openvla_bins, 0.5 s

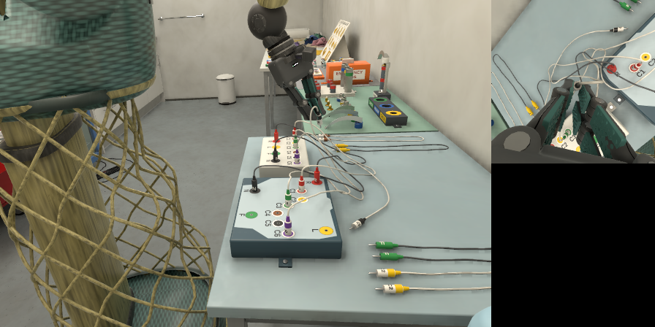R 160 -126 792, 49 83 26, -83 53 -16, 11. Base. Camera 424, -7 -90 -43

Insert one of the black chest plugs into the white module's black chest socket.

107 120 150 103 69 123 0 128 128 128
